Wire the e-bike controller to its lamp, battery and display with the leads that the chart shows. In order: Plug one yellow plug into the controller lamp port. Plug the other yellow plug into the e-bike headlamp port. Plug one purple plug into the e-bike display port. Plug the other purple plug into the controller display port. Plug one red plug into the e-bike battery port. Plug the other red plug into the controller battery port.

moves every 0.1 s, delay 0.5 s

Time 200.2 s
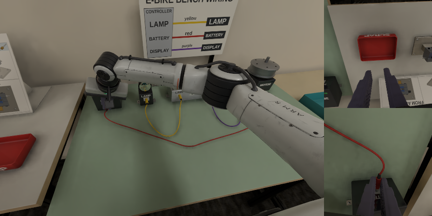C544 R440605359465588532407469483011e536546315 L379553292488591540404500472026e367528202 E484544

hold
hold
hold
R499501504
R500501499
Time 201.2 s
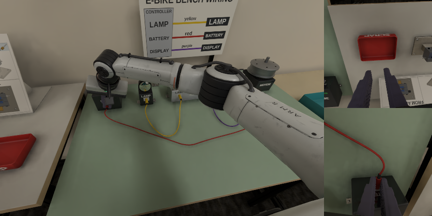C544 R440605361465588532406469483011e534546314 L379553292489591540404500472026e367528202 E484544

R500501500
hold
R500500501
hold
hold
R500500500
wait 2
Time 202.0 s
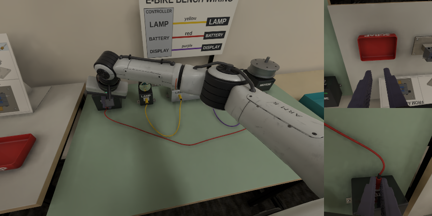C544 R440605361465588533407469483014e535547314 L379553292489591540404500472026e367528202 E484544

R503493498
R507485495
R518474491e522485508
R529467489
R541466489499502499500
R550468490499505498500
R555473493500509498500
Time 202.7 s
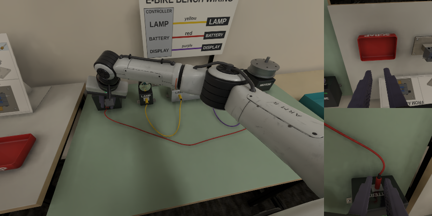C544 R441603361465588533407469483026e537545315 L379553292489591540404500472026e367528202 E484544

R557478495499513497500e541484500
R558482496499517496500e534484498
R559484497499519495500e532486496
R560486498498520495500e530489495
R561488498498520496500e530490493
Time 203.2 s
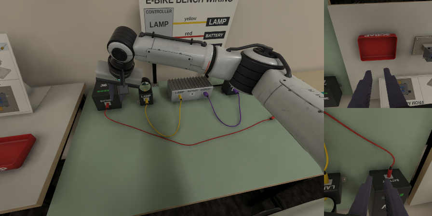C544 R458587356467588534406469486026e554538319 L379553292489591540404500472026e367528202 E484544

R561490498498520496500e532491491
R561492498498520495500
R561492499497520495500
R561493499497520496500
R561494499497520496500e530495486
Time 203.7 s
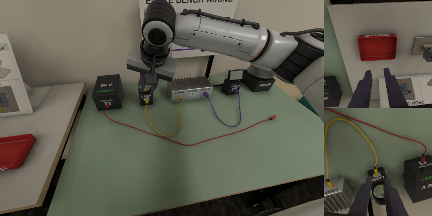C544 R490578354484589542405475516026e574532317 L379553292489591540404500472026e367528201 E484544

R562495498497520496500e530490483
R561496498497520496500e529488481
R560497499497519497500e528488479
R560497499497519497500
R560498498497520497500
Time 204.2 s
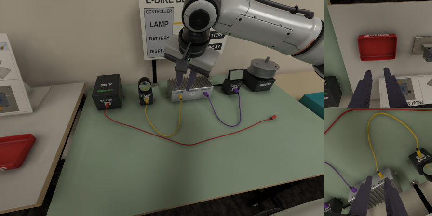C544 R524572353505591541416482551026e592528311 L379553292489591540404500472026e367528202 E484544

R560500498496520497500
R559500498496519498500
R559501499497519498500
R559502499497519498500e515502484
R558504499497518498500
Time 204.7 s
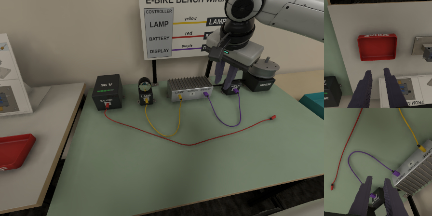C544 R557570352524592530440490579026e608524301 L379553292489591540404500472026e367528202 E484544

R557506499497516499500
R555509500498512499500
R549511501499507499500
R534512501500503499500
R518511501500501499500
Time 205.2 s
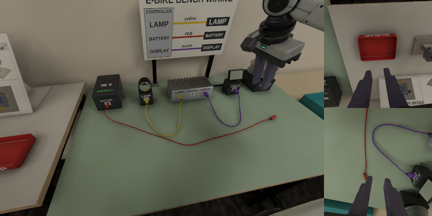C544 R590571351535593512473497596026e618527291 L379553292489591540404500472026e367528202 E484544

R506506500
R501502500
hold
hold
R502507501500498501500
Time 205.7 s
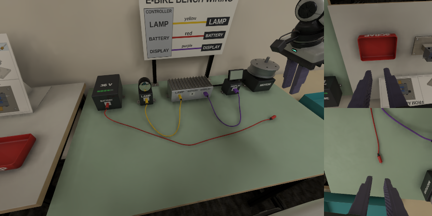C544 R617576351537593502492501600026e624531284 L379553292489591540404500472026e367528202 E484544

R504515501500494502500
R506525500500486505500
R506533501499479508500
R505537501499476509500
R503536501498477509500
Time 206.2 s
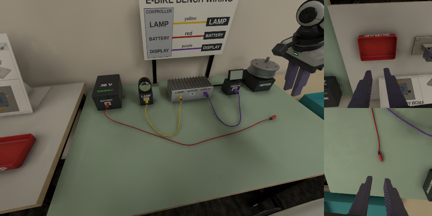C544 R619577351537593502492501600026e625532283 L379553292489591540404500472026e367528202 E484544

R501529500498485506500
R500520500500494503500
R500510500500498501500
hold
hold
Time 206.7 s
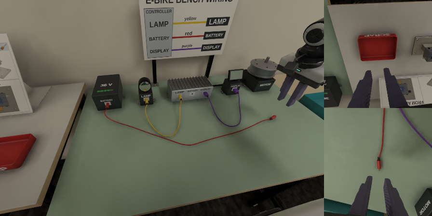C544 R622594351524597510459500591026e631537273 L379553292489591540404500472026e367528202 E484544

hold
R500510500
R500521500
R500525500
R500523500
